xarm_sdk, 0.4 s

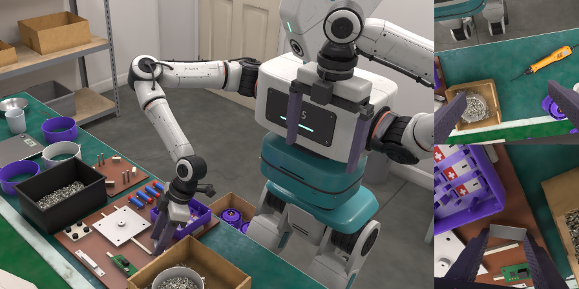R 463 -194 35, 32 -21 -93, 53 85 -1, 55. L 322 169 448, 0 0 -100, 0 100 0, 128. Base. Camera 997 519 928, -61 -57 -54, -69 72 3
right.set_servo_cartesian([463.4, -194.0, 35.2, -179.6, 22.3, 148.2])
right.set_gripper_position(366)
left.set_servo_cartesian([321.8, 168.6, 448.2, -180.0, 0.0, -180.0])
left.set_gripper_position(850)
base.move(0.0, 0.0, 0.0)

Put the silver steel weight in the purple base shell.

right.set_servo_cartesian([442.2, -210.0, 88.4, -179.7, 22.3, 135.9])
right.set_gripper_position(300)
